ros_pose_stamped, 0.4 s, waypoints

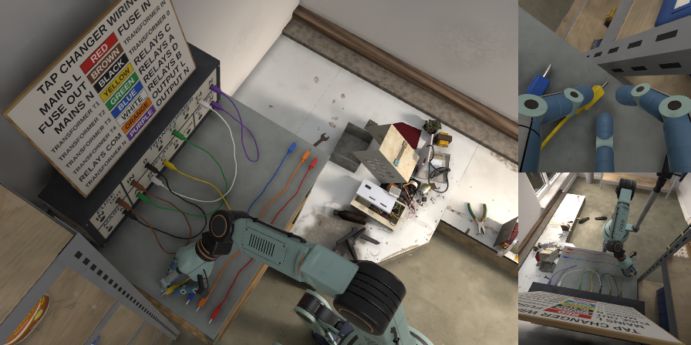R 519 146 34, 26 64 -72, 94 1 35, 25, tips 0 -21 147, 17 11 146, -17 10 146. Base. Camera 298 244 1246, 16 -36 -92, -84 -54 7
pose: {position: {x: 0.5185, y: 0.1460, z: 0.0341}, orientation: {x: -0.608, y: -0.700, z: -0.354, w: 0.123}}
gripper: {position: 0.0248}
thumb: {thumb_x: 0.0000, thumb_y: -0.0208, thumb_z: 0.1466}
index: {index_x: 0.0174, index_y: 0.0106, index_z: 0.1464}
middle: {middle_x: -0.0175, middle_y: 0.0100, middle_z: 0.1462}
base: {forward: 0.0000, left: 0.0000, turn_left: 0.000}

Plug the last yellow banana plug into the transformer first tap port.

pose: {position: {x: 0.5215, y: 0.1463, z: 0.0186}, orientation: {x: -0.622, y: -0.688, z: -0.356, w: 0.116}}
gripper: {position: 0.0246}
thumb: {thumb_x: 0.0000, thumb_y: -0.0204, thumb_z: 0.1459}
index: {index_x: 0.0175, index_y: 0.0107, index_z: 0.1463}
middle: {middle_x: -0.0176, middle_y: 0.0099, middle_z: 0.1462}
base: {forward: -0.0001, left: 0.0000, turn_left: 0.000}
